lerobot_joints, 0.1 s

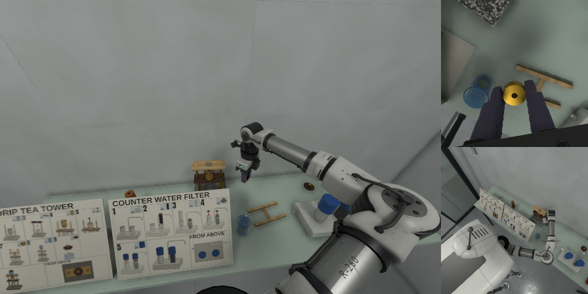R joints 65 101 -88 105 -78 90 -13, 716 -98 222, 0 0 -100, 80 -60 0, 25. Torso joints 671. Base. Camera 258 2 700, 82 2 -57, 2 -100 0
{"j1.pos": 65.1, "j2.pos": 101.3, "j3.pos": -87.6, "j4.pos": 105.4, "j5.pos": -78.4, "j6.pos": 89.5, "j7.pos": -12.9, "grip.pos": 22, "t1.pos": 670.9, "forward.pos": 0.0, "left.pos": 0.0, "turn_left.pos": 0.0}

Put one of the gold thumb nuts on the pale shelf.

{"j1.pos": 58.1, "j2.pos": 103.4, "j3.pos": -86.3, "j4.pos": 99.6, "j5.pos": -76.2, "j6.pos": 91.5, "j7.pos": -11.7, "grip.pos": 0, "t1.pos": 670.9, "forward.pos": -0.1, "left.pos": 0.1, "turn_left.pos": 0.0}
